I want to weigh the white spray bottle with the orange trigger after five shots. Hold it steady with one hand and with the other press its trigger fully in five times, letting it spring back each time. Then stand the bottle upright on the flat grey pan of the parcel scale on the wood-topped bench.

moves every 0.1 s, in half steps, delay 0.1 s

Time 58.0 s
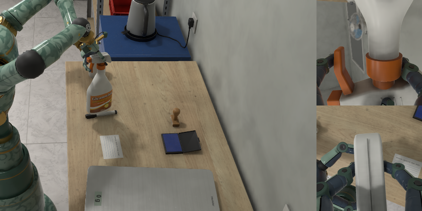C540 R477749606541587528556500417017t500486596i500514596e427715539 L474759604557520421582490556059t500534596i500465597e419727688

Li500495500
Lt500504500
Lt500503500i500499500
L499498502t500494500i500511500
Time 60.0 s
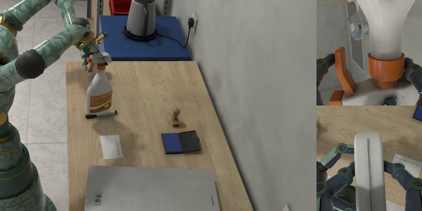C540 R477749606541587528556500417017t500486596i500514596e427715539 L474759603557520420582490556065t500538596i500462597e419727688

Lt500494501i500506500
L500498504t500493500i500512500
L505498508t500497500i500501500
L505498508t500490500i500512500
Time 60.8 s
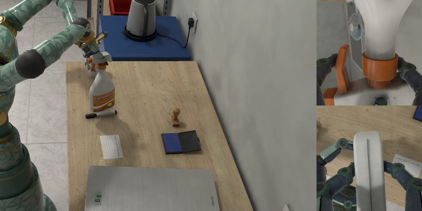C540 R478749606541587528556500417017t500486596i500514596e427715539 L476759605557520420582489556044t500526596i500471597e419728689

Lt500469486i500546474
Lt500477493i500535487
L496498500t500493499i500514499
Lt500502500i500499500
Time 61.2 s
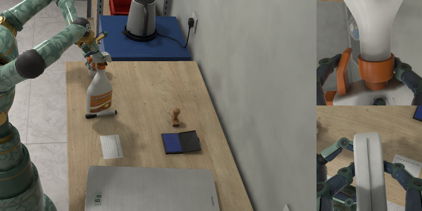C540 R477749606541587528556500417017t500486596i500514596e427715539 L476759605557520420582489556044t500525596i500470597e419728689

L494496499t500504500i500498500
L493496500
L490496506t500501500i500505501
L485494514t500513500i500493501
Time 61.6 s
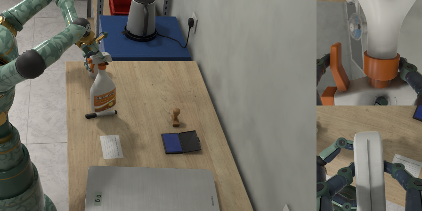C540 R478749606541587528556500417017t500486596i500514596e427715539 L475759605557520420582490556060t500532596i500461597e418728690

L474490529t500520499i500488500
L464488541t500519498i500488499
R498496496501502498500 L457484554i500495499
R500494488502504497500 L454484559t500502500i500501500
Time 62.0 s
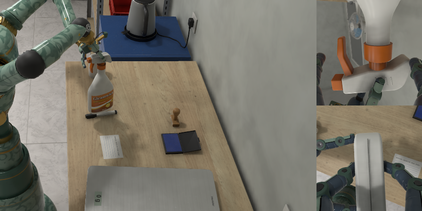C540 R478749606541587528556500417017t500486596i500514596e427715539 L470757612557520421582490556083t500551595i500448596e410728698

R503494479502508497500 L455484553t500498501
R508494467502512497500e501514479 L460486544
R514494453503514495500e500524468 L472490532
R518496441504516493500 L483494518
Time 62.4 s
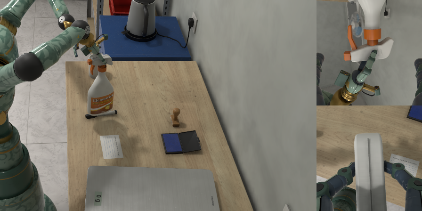C540 R479749601544585527551500414017t500486596i500514596e426717536 L462754623557520421582490556083t500550596i500451597e400729706

R523496430502516492500 L491498507
R524494419502516492500e492540454
R528494410504516493500e489544452
R533494401504516493500e483538458
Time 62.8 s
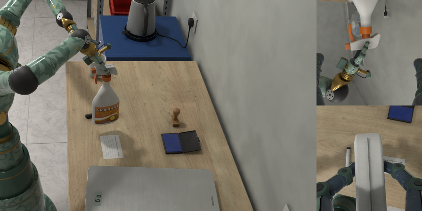C540 R485749583553582522539500408017t500486596i500514596e423726523 L460753625557520421582490556083t500550596i500451597e397730708

R533492401502516492500e482534464
R533494401502516492500e486536469
R533494401501516491500e490538473
R533494401501516491500e492532479
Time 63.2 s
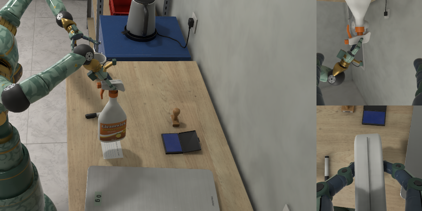C540 R493749561560578517527500404017t500486596i500514596e419735515 L460753625557520421582490556083t500550596i500451597e397730708

R533494401502518492500e493524484
R533494401502518492500e494516490
R534494402500516493500e500512496 L496498502
R532494405500516493500e503508499
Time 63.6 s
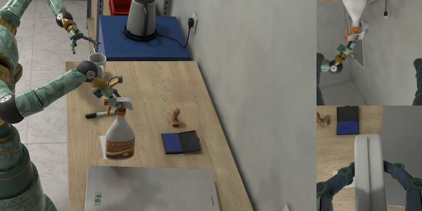C540 R500749540565575511516500401017t500486596i500514596e417739512 L460753625557520421582490556083t500550596i500451597e397730708

R529494411501516491500e506504501
R526494420501516491500e509502505
R522496432501516491500e512500507
R517500443501516491500e510498506
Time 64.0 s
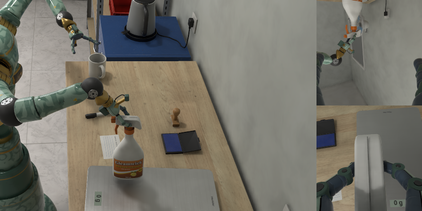C540 R508749518570571502502500400017t500486596i500514596e418741513 L460753625557520421582490556083t500550596i500451597e396730708

R513508454500516493500e510504503
R510514467499512495500e510506503
R505516480500508496500
R500514488500506496500
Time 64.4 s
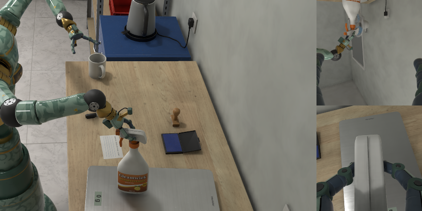C540 R512752508573568494493500400017t500486596i500514596e419742513 L460753625557520421582490556083t500550596i500451597e396730708

R498510496
R495506501
R495504504
hold
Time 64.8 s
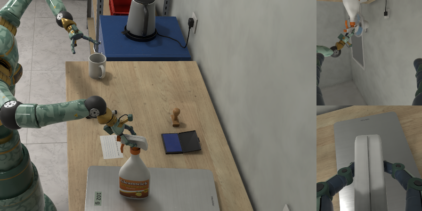C540 R512756506574567493490500401017t500486596i500514596e419743512 L460753625557520421582490556083t500550596i500451597e396730708

R496502502
hold
R496502500
hold
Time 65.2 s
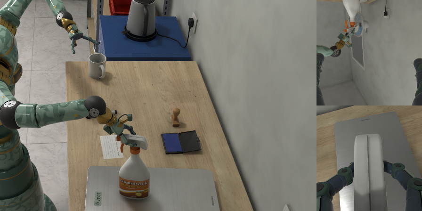C540 R512756507574567493490500401017t500486596i500514596e419743512 L460753625557520421582490556083t500550596i500451597e397730708

R497502501
R506504501
R514504499
R515504497
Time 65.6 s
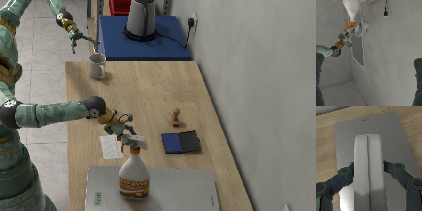C540 R514756506574567493490500400017t500486596i500514596e421743513 L460753625557520421582490556083t500550596i500451597e397730708

R514508499t500523487i500467476
R507506500t500509497i500486495
Rt500499500i500501500
R498502499t500497500i500503500
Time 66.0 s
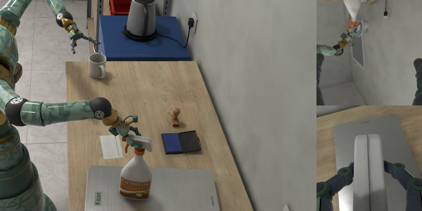C540 R517756506574566493490500400018t500486596i500515596e423742515 L460753625557520421582490556083t500550596i500451597e397730708

Rt500495500i500504500
R497498501t500483500i500517500
R496492500t500477500i500522500
R495476501t500483500i500518500
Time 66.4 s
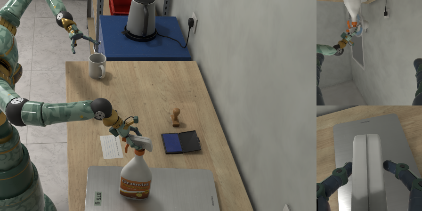C540 R517757506574567493490500401040t500474596i500525597e423742515 L460753625557520421582490556083t500550596i500451597e397730708

R494462503i500509500
R484450507
R474442513i500501500
R461440519
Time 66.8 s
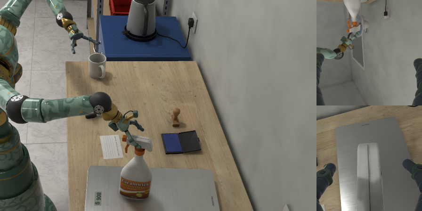C540 R516750506574567493490500400065t500461596i500538597e423740516 L460753625557520421582490556083t500550596i500451597e397730708

R456446520
R462460517e481486493
R474476513
R486488508
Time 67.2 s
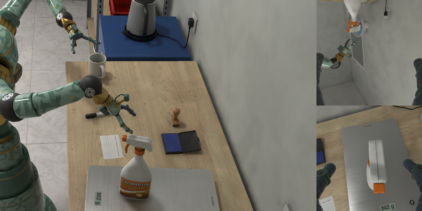C540 R507738510574567493490500401066t500461596i500538597e418737514 L460753625557520421582490556083t500550596i500451597e397730708

hold
hold
hold
hold
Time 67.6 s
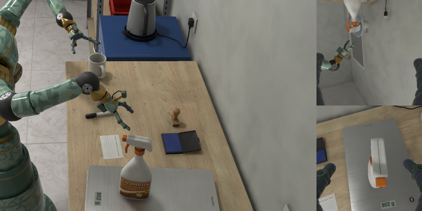C540 R507737511574567493490500401066t500461596i500538597e417737514 L460753625557520421582490556083t500550596i500451597e397730708

R496498502
hold
hold
R496498502
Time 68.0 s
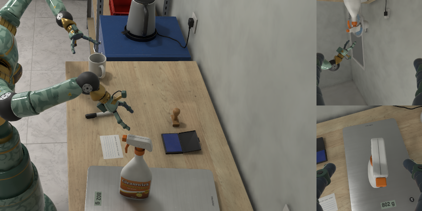C540 R507737511574567493490500401066t500461596i500538597e417737514 L460753625557520421582490556083t500550596i500451597e397730708

hold
hold
hold
hold
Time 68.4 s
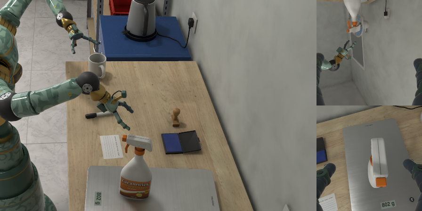C540 R507738511574567493490500401066t500461596i500538597e417737513 L460753625557520421582490556083t500550596i500451597e397730708

done
